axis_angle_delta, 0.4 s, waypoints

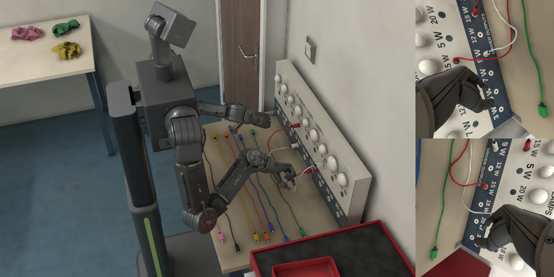R 443 -201 138, 38 -68 -63, 81 57 -14, 12, tips 13 22 104, 13 56 105, 6 37 62, -8 34 55, -18 33 50. L 467 185 127, 40 67 -62, -80 59 12, 11, tips 13 -23 104, 13 -56 105, 5 -36 62, -8 -34 55, -18 -33 50. Base. Camera -55 -1282 1440, 13 73 -67, 97 -23 -6

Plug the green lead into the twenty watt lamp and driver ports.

right position: 0.7 -10.3 -6.9; rotation: 0.20 -0.17 -0.96 31.2; gripper: 1.2; thumb: 0.0 0.0 0.0; index: 0.0 0.0 0.0; middle: 0.0 0.0 -0.1; ring: 0.0 0.0 0.0; little: 0.0 0.0 0.0
left position: -1.9 6.5 -6.1; rotation: -0.26 -0.20 0.94 29.7; gripper: 1.1; thumb: 0.0 0.0 0.0; index: 0.0 0.0 0.0; middle: -0.1 0.0 0.0; ring: -0.1 0.0 0.0; little: 0.0 0.0 0.0
base: 0.0 0.0 0.0
